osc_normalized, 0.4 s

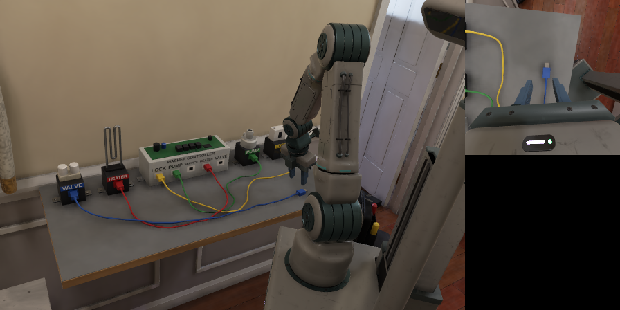R 138 -380 70, -17 -23 -96, -80 59 0, 41. Base. Camera 186 769 779, 14 -85 -50, -97 -21 10

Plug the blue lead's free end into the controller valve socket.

[-0.046, 0.012, -0.063, -0.005, 0.022, -0.270, 0.26, 0.000, 0.000, 0.000]
